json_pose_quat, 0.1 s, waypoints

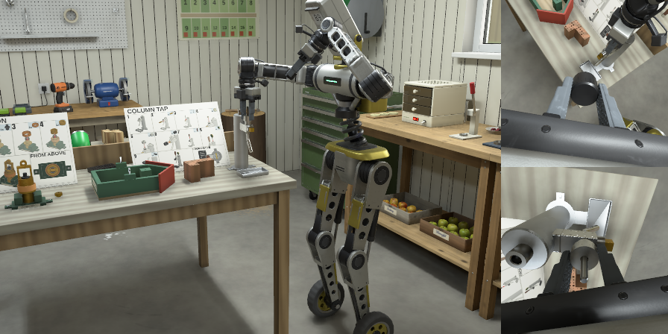R 445 -115 236, 0 0 -100, -28 96 0, 35. L 368 106 426, 45 -49 -75, -74 -67 0, 33. Base. Camera 1347 1675 580, -44 -86 -27, -89 46 -1
{"right": {"position": [0.445, -0.115, 0.236], "rotation": [0.002, -0.142, 0.990, -0.001], "gripper": 0.035}, "left": {"position": [0.368, 0.106, 0.426], "rotation": [0.144, 0.854, -0.379, 0.325], "gripper": 0.033}, "base": [0.000, 0.000, 0.000]}

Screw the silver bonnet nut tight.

{"right": {"position": [0.444, -0.114, 0.236], "rotation": [0.001, 0.195, 0.981, -0.002], "gripper": 0.000}, "left": {"position": [0.369, 0.105, 0.426], "gripper": 0.024}}
